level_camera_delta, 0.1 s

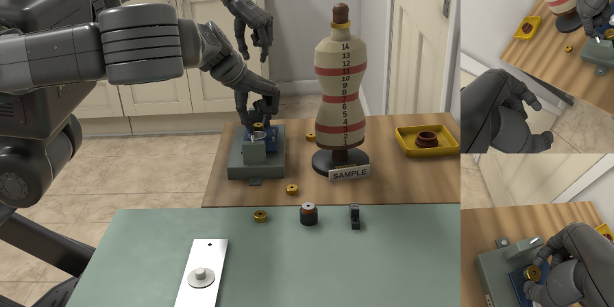R 11 460 959, 0 100 -2, 84 1 54, 10, tips 14 29 124, 15 66 125, 7 43 70, -9 40 62, -21 40 56. L 20 380 1170, 0 100 0, -80 0 60, 18, tips 15 -24 125, 16 -70 126, 6 -44 74, -10 -41 66, -22 -39 60. Base. Camera 518, -5 48 88, 99 10 0

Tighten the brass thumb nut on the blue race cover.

R501499501501476500497t501504500i499501500m499500504r499500504l500499504 L500500500500500500499t500500500i500500500m500500500r500500500l500500500 B500500500
